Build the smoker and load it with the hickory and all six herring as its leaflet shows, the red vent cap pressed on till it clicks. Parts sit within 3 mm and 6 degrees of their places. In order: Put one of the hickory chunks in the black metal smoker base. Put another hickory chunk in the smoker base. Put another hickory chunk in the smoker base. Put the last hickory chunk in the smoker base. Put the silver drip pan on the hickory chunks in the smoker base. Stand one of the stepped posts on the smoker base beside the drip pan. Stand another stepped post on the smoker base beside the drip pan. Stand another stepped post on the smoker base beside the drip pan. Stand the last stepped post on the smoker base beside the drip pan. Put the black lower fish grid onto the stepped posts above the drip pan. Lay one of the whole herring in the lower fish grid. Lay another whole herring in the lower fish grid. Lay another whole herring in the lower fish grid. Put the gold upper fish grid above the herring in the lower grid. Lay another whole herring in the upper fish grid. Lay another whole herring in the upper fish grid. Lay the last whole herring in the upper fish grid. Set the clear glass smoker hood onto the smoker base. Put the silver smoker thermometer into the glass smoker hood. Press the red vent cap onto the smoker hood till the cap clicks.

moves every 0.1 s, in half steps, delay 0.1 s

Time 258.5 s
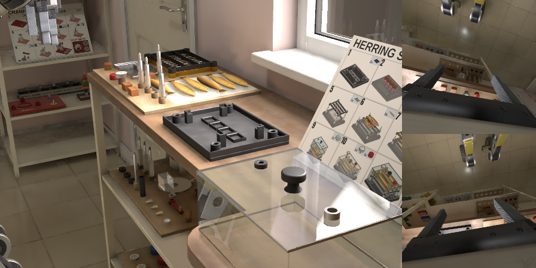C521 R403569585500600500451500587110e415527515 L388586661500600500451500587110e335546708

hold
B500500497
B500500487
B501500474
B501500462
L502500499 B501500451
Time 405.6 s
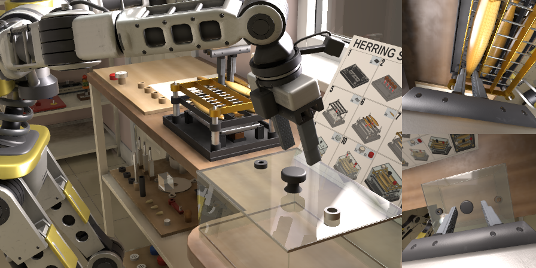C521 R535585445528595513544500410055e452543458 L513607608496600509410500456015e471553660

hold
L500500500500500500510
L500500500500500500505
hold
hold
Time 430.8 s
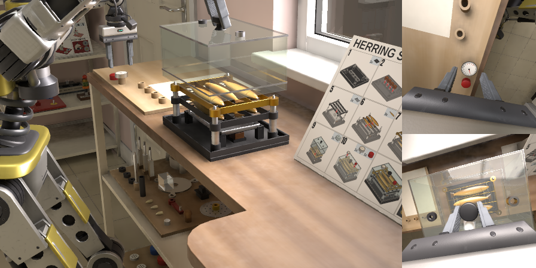C521 R511565588528595514544500410037e468514514 L433616696500600500410500456054e361567689

R501522497502502499500
R501540497
R500548500
R497558499499500503500
R497560499
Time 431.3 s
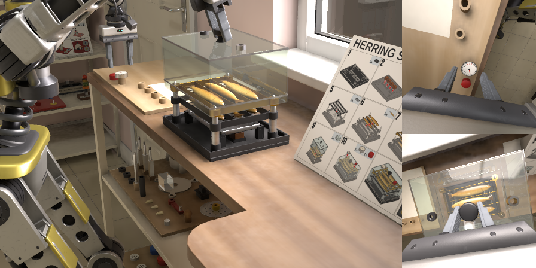C521 R512574588528595514543501410037e470517513 L433616696500600500410500456054e361567689

R497558499
R496550500e507512505
R496536500
R497524499
R497514499
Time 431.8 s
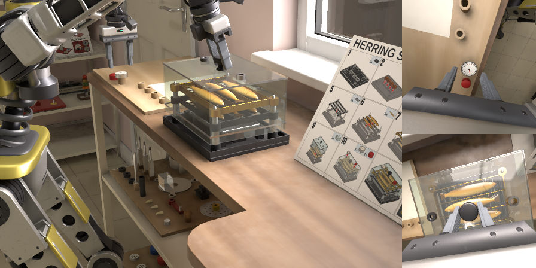C521 R512590588527595514543501410037e473522514 L433616696500600500410500456054e361567689

R497510499
R497506499
R499508498
R499508498
R499504498
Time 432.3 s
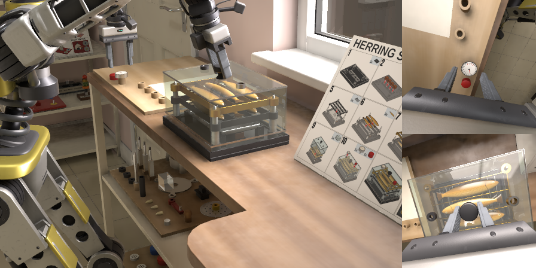C521 R511595588527595514544501410037e474524514 L433616696500600500410500456054e361567689

R497500499
R499496498
hold
hold
R499502498500502500516 L499516498
R499498498 L499530498
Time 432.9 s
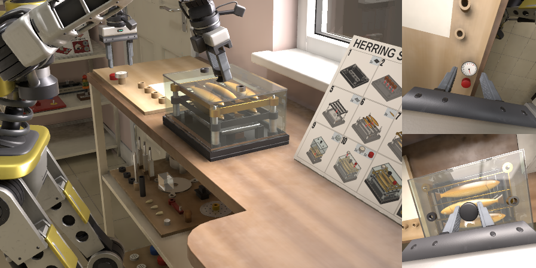C521 R511597588527595514544501410037e474525515 L433616696500600500410500456054e361567689

R499482498 L500534500
R498464496500500500500 L501530502
R493450481 L500524500
R486444460 L500516500
R477452433 L500508500
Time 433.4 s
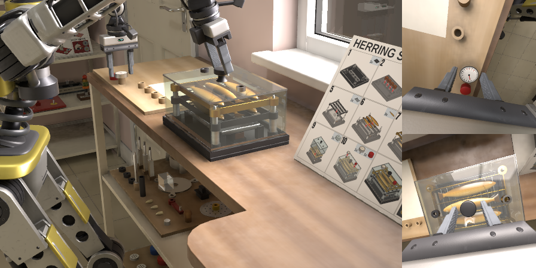C521 R511590587528595514543500410053e473522512 L433624696500600500410500456054e361567689

R472466413 L500504500500500500460
R467476404e460484408 L499500498500500500460
R467482403e453490407 L499498498500500500460
R467486403 L500500500500500500490
R468490402 L500500500500500500490
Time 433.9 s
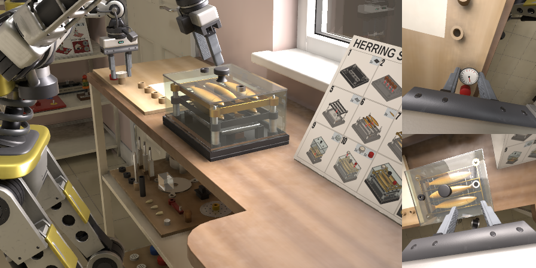C521 R504580564528595514543501410053e464517490 L433625696500600500410500456040e361566689

R467490400 L502498499502500499490
R467492400
R467492400 L500500500500500500500
R467494400e430540423
R467496400e426546428
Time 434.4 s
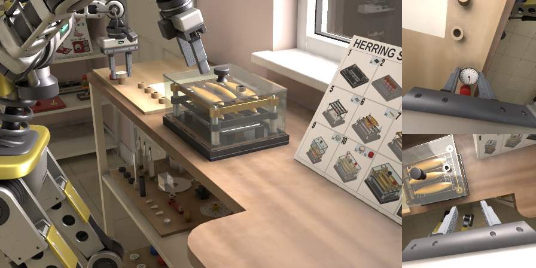C521 R496577538528595514543501410053e449524465 L433625696500600500410500456040e361566689

R467496403
R469498408
R473502415
R480508434
R486512455
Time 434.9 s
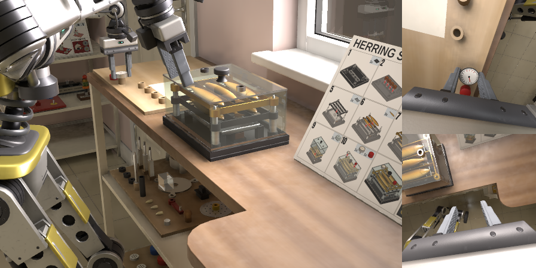C521 R489577513528595514543501410053e431539449 L433625696500600500410500456040e361566689

R494510479
hold
hold
hold
hold
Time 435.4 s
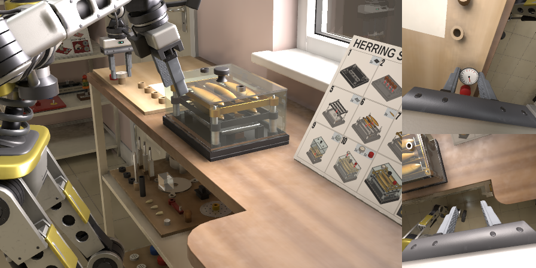C521 R487578507527595514543501410053e427545446 L433625696500600500410500456040e361566689

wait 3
L500478500
L501456497e500504500
L509436487e510504506
L521426471e526498516
R502500499 L539432449e546494528
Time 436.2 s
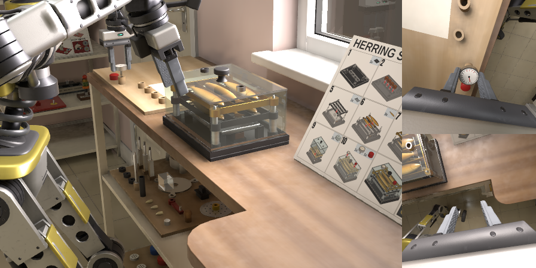C521 R487578507527595514543501410053e427545446 L433617695500600500410500456040e361567689

L552446429e570492536
L559456421e585490540
L561464417
L562470415
L564472414
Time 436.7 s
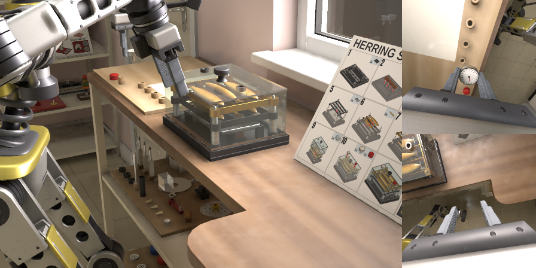C521 R487578507527595514543501410053e427545446 L447603678500600501410500456040e380564699

L564476414
L564478414
L563480412
L565482411e620470480
L566482413
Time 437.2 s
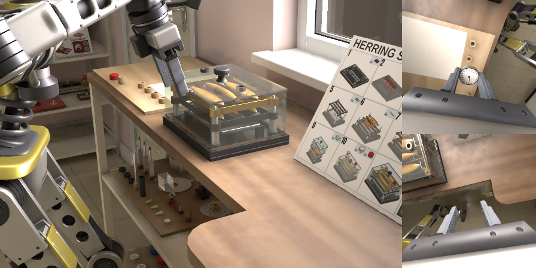C521 R487578507527595514543501410053e427545446 L465596655500600501410500456040e413558702

L564480414
L563482412
L564482414
L564482414
L564484414
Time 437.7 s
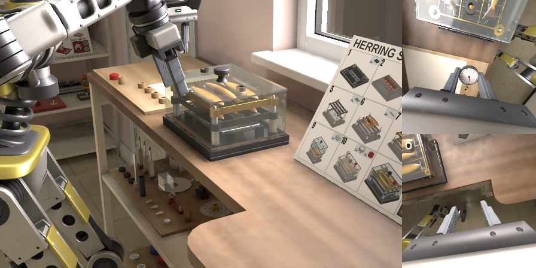C521 R487578507527595514543501410053e427545446 L483591632499600500410500456040e443551690

L561488417e570478429
L556492425
L545498442
L531506460
L515506481
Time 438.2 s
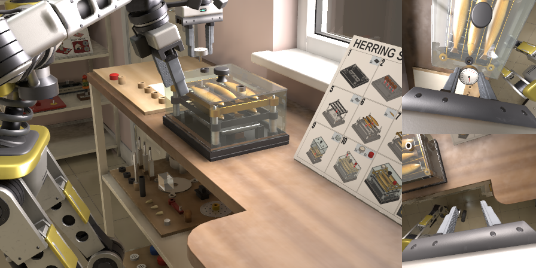C521 R487578507527595514543501410053e427545446 L498588611500600501410500456040e462546672

L504502496
L501500502
hold
hold
L498506501
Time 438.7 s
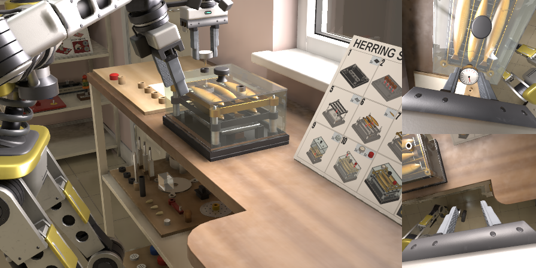C521 R487578507527595514543501410053e427545446 L500589609500600500410500456040e463546670

L496514502
L498516501
L500516500
L500520500
L500522500
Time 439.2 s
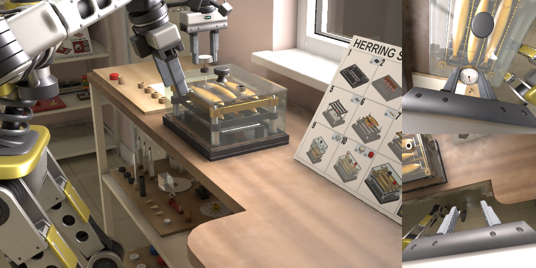C521 R487578507527595514543501410053e427545446 L500593609500600500410500456040e463548670

L500518500
L500514500
L500510500
L500506500
hold
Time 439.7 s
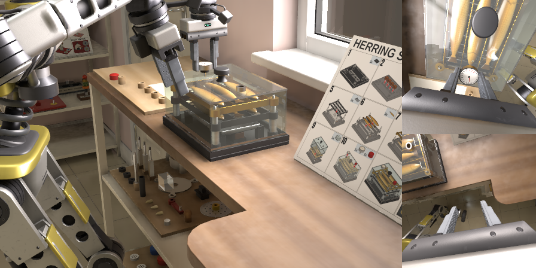C521 R487578507527595514543501410053e427545446 L500597609500600500410500456040e463550671

hold
hold
L500500500500500500512
hold
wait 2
L500490500
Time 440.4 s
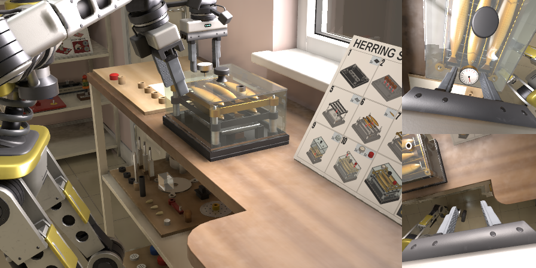C521 R487578507527595514543501410053e427545446 L500597609500600500410500456052e463550671

L498470501
L489454514
L472452541
L455466565497500499491
L443486582
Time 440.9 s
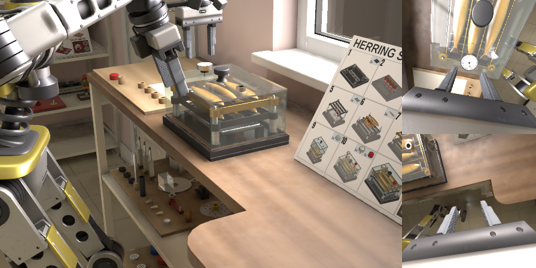C521 R487578507527595514543501410053e427545446 L496588615500600500410500456052e460547674

L437506588497500499500
L436516591496500500500
L438522590496500500500
L437526588496500500500
L437528588496500497500
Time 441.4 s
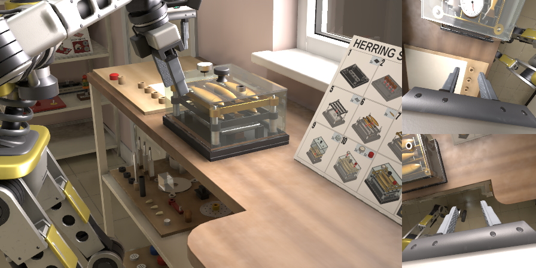C521 R487578507527595514543501410053e427545446 L479591638502600496410500456043e437552694

L437530588496500497500
L439530587497500499500
L439530587496500500500
L439530587496500500500
Re500500500 L439530587497500499500e376522489
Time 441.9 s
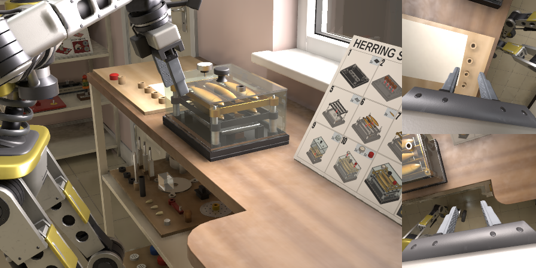C521 R487578507527595514543501410053e427545446 L462599661504600491410500456043e403559702

L439532587497500499500e382524479
L440532586496500497500e391522470
L439530587495500498500e401516465
L439530587e417512464
L439532587497500499500e433510464
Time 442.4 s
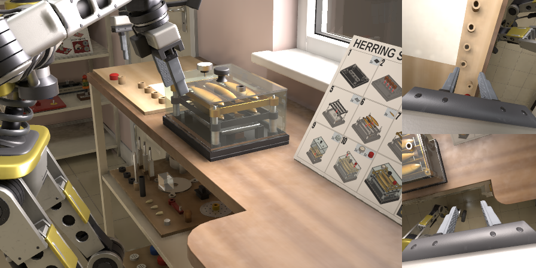C521 R487578507527595514543501410053e427545446 L444607684506599487410500456043e372564695

L440534586497500499500e445508467
L441536583497500499500e456510471
L446536579
L453534566500500500500
L466528548
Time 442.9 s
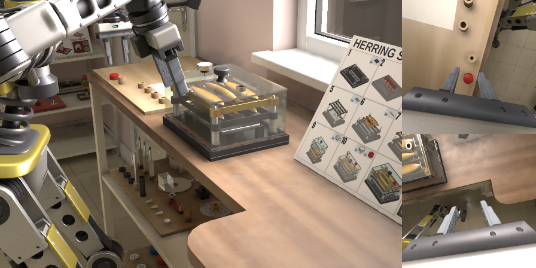C521 R487578507527595514543501410053e427544446 L428617705507599485410500456043e358567687

L480520528500500500500
L492510511
hold
hold
L502514499
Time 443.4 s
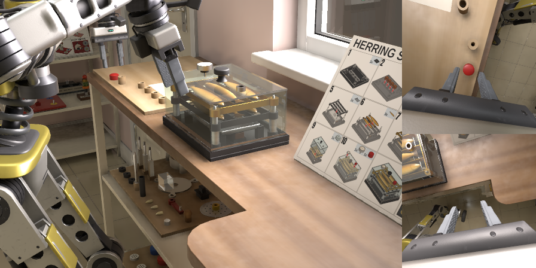C521 R487578507527595514543501410053e427544446 L425620710508598484410500456043e357567685

L500530500
L499534498e503510501
L499530498e499514498
R500500500 L500522500e503508501
L501516502
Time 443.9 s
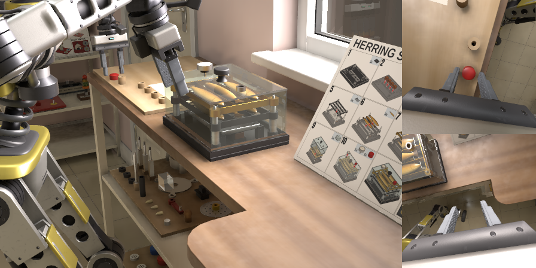C521 R487578507527595514543501410053e427545446 L425627710507598484410500456043e357569685

L500510500
hold
L500502500
L500500500500500500460
L500500500500500500460
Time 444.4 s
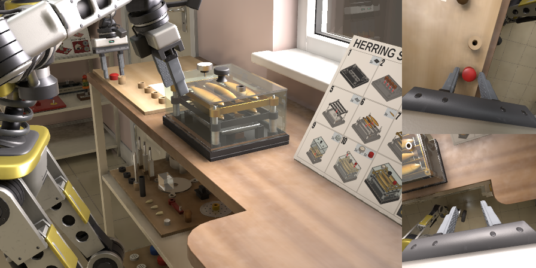C521 R487578507527595514543501410053e427545446 L425629710507598484410500456041e357569685

L500500500500500500470
hold
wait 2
L504480494
L509460487
L522450464
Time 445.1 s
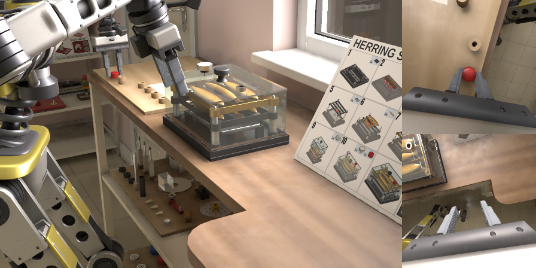C521 R487578507527595514543501410053e427545446 L425626709508598485410500456030e357568685

L538450438e511500508
L550454421e522498516
L555458414e534496523
L557462409e539496528
L557464409e554498531
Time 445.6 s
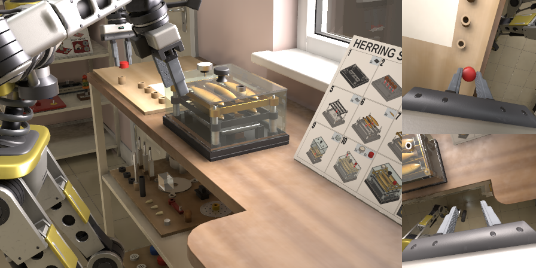C521 R487578507527595514543501410053e427545446 L437614691507599485410500456030e361567689

L557468409
L560470409
L559472408
L559470408
L559470408
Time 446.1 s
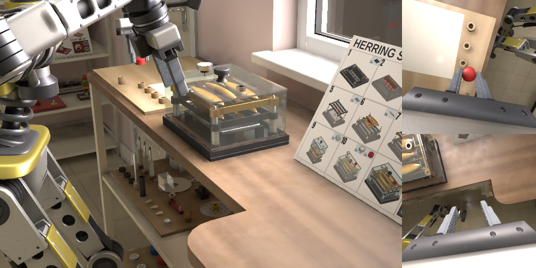C521 R487578507527595514543501410053e427545446 L453605667507599485410500456030e379564698

L559472408
L559472408
L559472408
L559472408
L559472408e621468468
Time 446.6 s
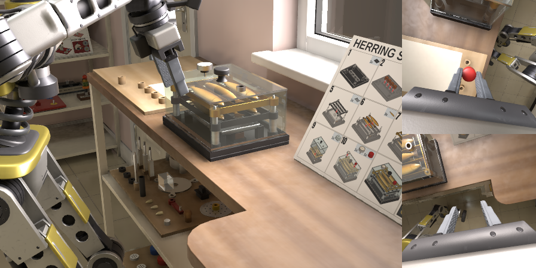C521 R487578507527595514543501410053e427545446 L470598643507599485410500456030e412558702

L559470408e616462455
L557470409
L557472409
L559470408
L559470408
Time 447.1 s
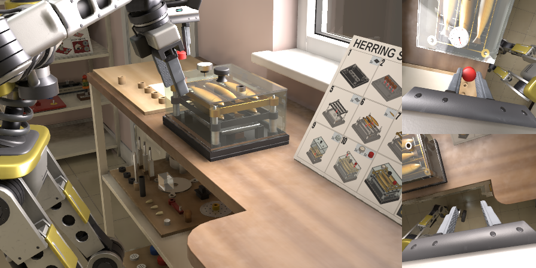C521 R487578507527595514543500410053e427545446 L486590619507599485410500456030e443549690

L559472408499502498500
L559474408e565472416
L559474408
L560478407
L560484407
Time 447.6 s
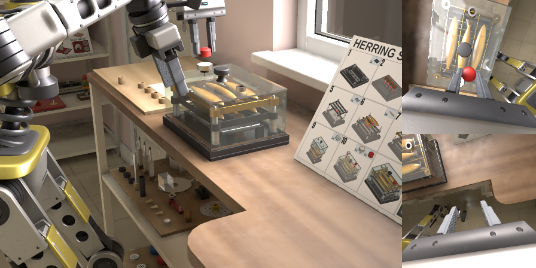C521 R487578507527595514543501410053e427545446 L502583594507599485410499457030e464542668

L560494407
L561504409
L557524418
L546542432
L530550458
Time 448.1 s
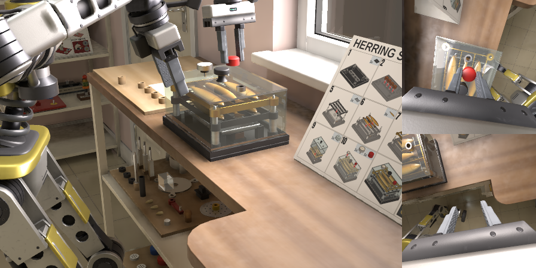C521 R487578507527595514543501410053e427545446 L517584570507599485410499457030e474541640

L516546483
L506530499
hold
hold
hold
L502508499
